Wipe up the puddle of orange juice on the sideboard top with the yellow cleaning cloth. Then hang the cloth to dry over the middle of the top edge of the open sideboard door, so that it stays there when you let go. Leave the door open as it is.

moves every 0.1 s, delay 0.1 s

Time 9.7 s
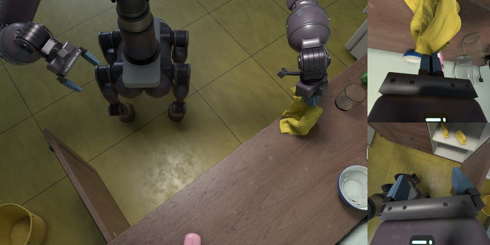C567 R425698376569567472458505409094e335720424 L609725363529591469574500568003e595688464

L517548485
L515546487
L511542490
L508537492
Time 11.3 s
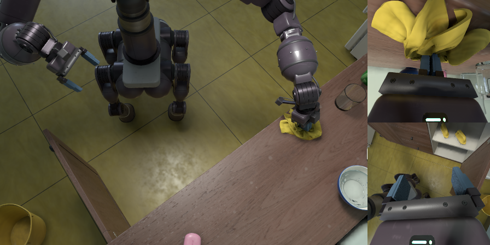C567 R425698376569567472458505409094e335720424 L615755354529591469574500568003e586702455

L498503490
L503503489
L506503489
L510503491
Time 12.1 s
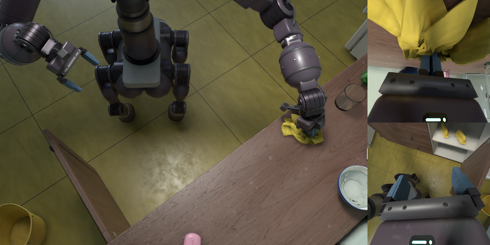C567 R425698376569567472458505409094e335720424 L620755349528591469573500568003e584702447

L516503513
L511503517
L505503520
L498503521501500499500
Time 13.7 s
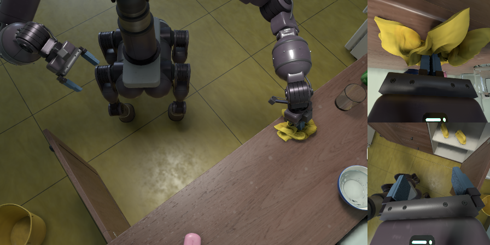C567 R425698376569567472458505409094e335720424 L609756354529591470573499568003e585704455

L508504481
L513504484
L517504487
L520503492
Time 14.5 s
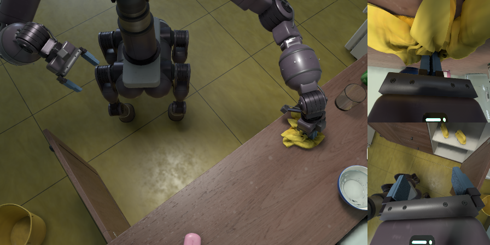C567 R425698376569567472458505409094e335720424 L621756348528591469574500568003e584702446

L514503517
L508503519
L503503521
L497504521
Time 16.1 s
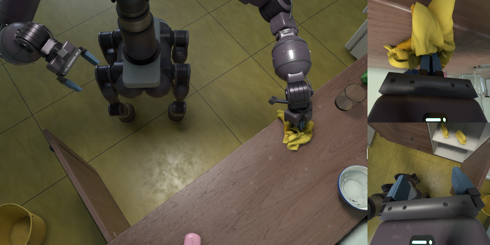C567 R425698376569567472458505409094e335720424 L609756354529591470573499568003e585705455

L508504480
L513504484
L517504487
L520503493
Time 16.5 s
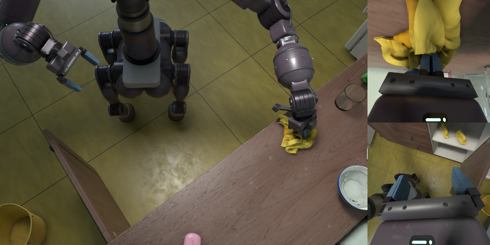C567 R425698376569567472458505409094e335720424 L613756348529591470573500568003e583704447

L521504498
L520504505
L517503511
L511503516
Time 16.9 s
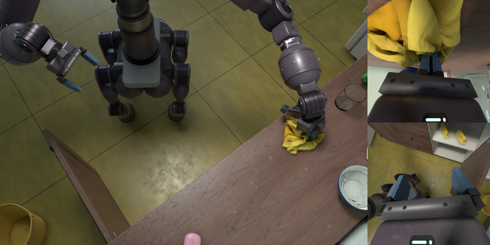C567 R425698376569567472458505409094e335720424 L620756348528591469574500568003e583703446

L505504517
L502504512
L501504506
hold
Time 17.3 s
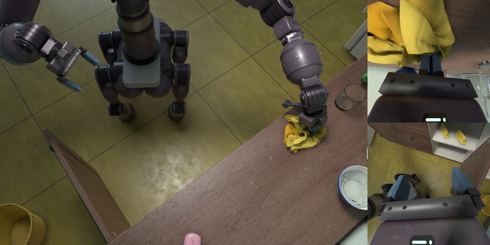C567 R425698376569567472458505409094e335720424 L622756353529591469573500568003e585703451

hold
L502504502
L508504504
L516504508
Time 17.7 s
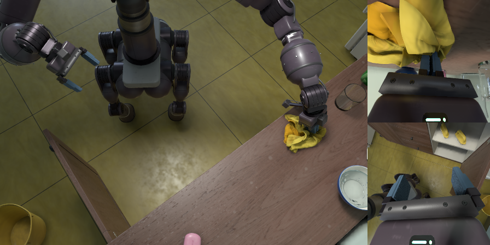C567 R425698376569567472458505409094e335720424 L623756353529591469573500568003e585703451

L522504514
L522504520
L516504524
L509504525
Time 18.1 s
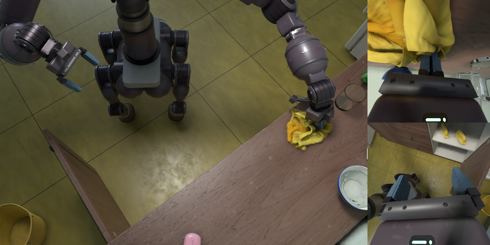C567 R425698376569567472458505409094e335720424 L630756360529591469574500568003e587701456

L502504524
L497504523
L492504521
L488504518
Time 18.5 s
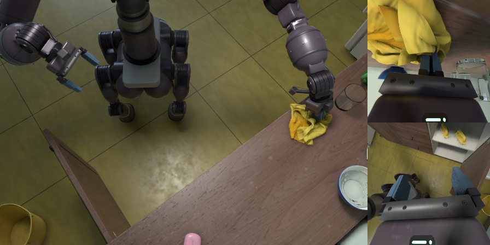C567 R425698376569567472458505409094e335720424 L629756369529591469573500568003e589700465

L483504513
L480504509
L478505503
L478505498
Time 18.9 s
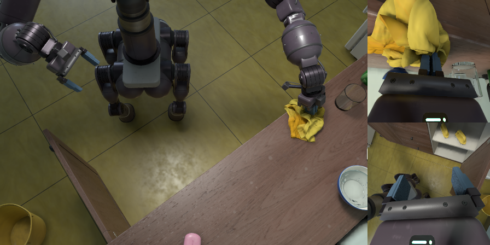C567 R425698376569567472458505409094e335720424 L622756372530590469573499568003e589701471

L480505492
L482505487
L486505483
L490505480
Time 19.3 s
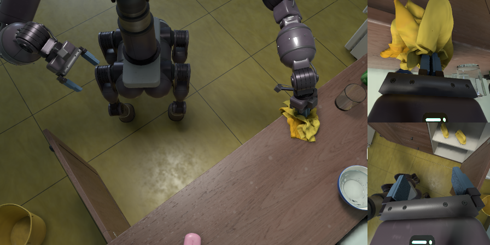C567 R425698376569567472458505409094e335720424 L615756368530591470573499568003e588703468

L497505478
L503504478
L508504479
L513504482
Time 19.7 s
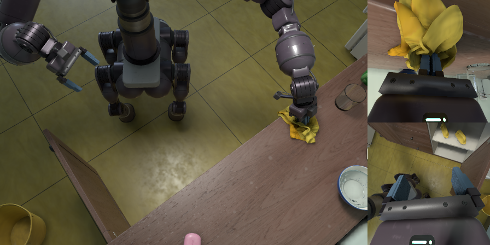C567 R425698376569567472458505409094e335720424 L616756360529591470573499568003e586704459

L518504487
L521504492
L522504498
L523504503
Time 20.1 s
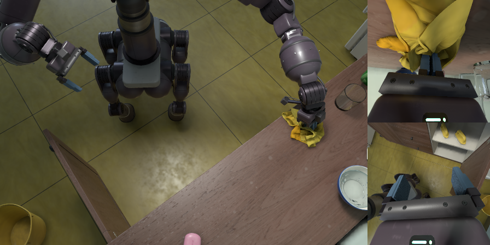C567 R425698376569567472458505409094e335720424 L623756356528591469574500568003e586703454

L522503509
L519503513
L514504518
L510504521
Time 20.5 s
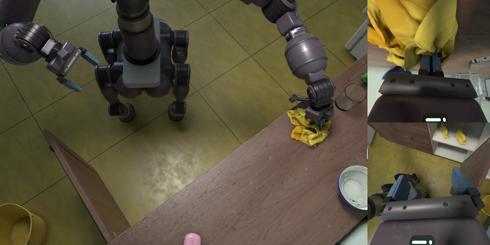C567 R425698376569567472458505409094e335720424 L630756360528591469574500568003e587701456

L504504523
L498504522
L492504521
L487504518
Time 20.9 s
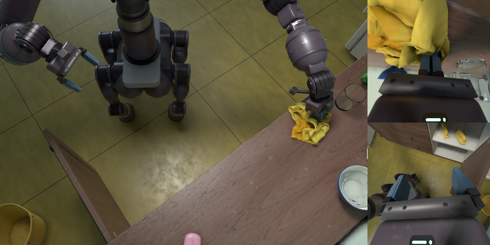C567 R425698376569567472458505409094e335720424 L629756369529591469573500568003e589701465

L483504514
L480505509
L479505504
L478505498
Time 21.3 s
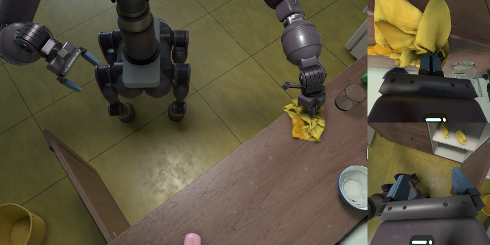C567 R425698376569567472458505409094e335720424 L622756372530590469573499568003e589701471

L479505492
L482505487
L485505483
L489505479
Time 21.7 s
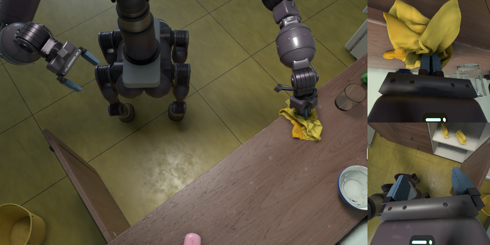C567 R425698376569567472458505409094e335720424 L615756368530591470573499568003e588704468

L494504477
L500504476
L508504477
L514504479
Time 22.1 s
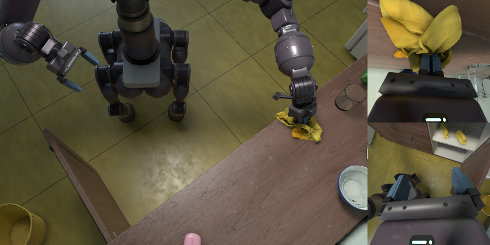C567 R425698376569567472458505409094e335720424 L615756359529591470573499568003e586705459

L519504483
L521504488
L515504494
hold
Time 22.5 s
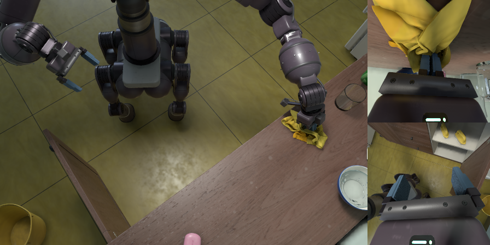C567 R425698376569567472458505409094e335720424 L621756354528591470574500568003e585704452

L503504500
hold
hold
L502504500
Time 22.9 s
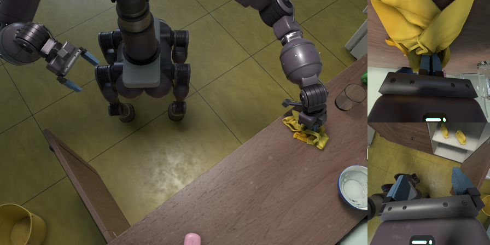C567 R425698376569567472458505409094e335720424 L622756354528591469574500568003e585704451

hold
hold
hold
hold
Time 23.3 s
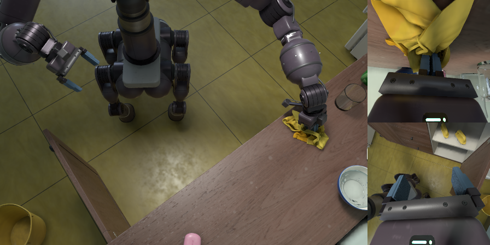C567 R425698376569567472458505409094e335720424 L622756354528591469574500568003e585704451

hold
hold
hold
hold
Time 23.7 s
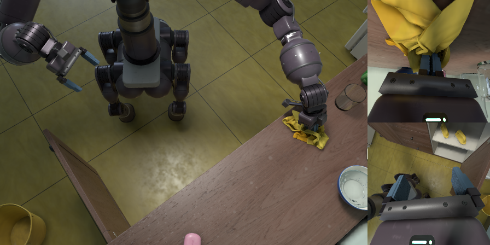C567 R425698376569567472458505409094e335720424 L622756354529591469574500568003e585704451

L504504502
L511504507
L517504513
L519504517500500499500
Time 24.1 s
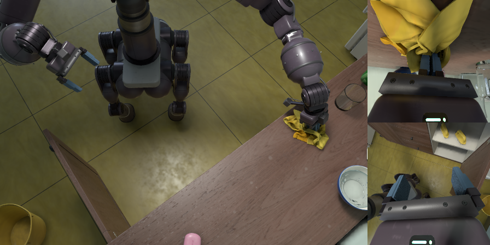C567 R425698376569567472458505409094e335720424 L625756356528591469574500568003e585703453

L514504519
L502504520
L490505520
L479505520
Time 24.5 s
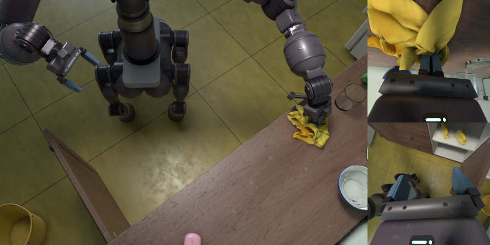C567 R425698376569567472458505409094e335720424 L626756363529590468574500568003e587702461

L474505518501500501500
L474506513
L479506506
L488506497
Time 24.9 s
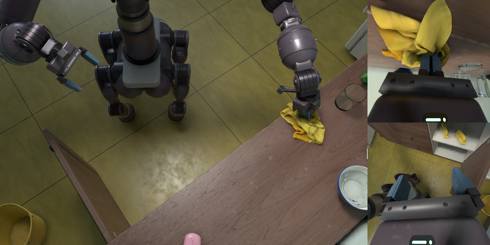C567 R425698376569567472458505409094e335720424 L617756368530590469573500568003e588704468

L499506489
L511505483
L521505481
L527504483
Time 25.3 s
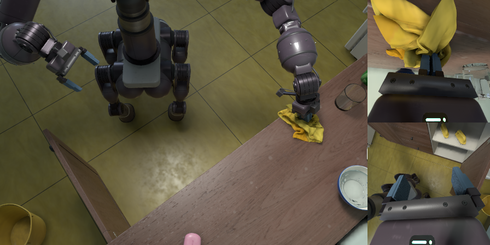C567 R425698376569567472458505409094e335720424 L620756363529591469574500568003e587704462

L527504488
L522504496
L513504504
L502504512
